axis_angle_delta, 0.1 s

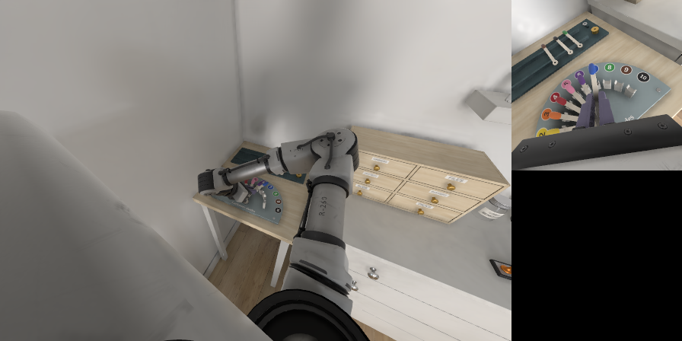R 598 316 869, 69 -23 -69, -31 -95 0, 9. Camera 237 47 1418, 59 41 -70, 57 -82 0

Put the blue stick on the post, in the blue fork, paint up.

position: 0.0 0.0 -0.5; rotation: 0.29 0.21 0.94 0.1; gripper: 0.0
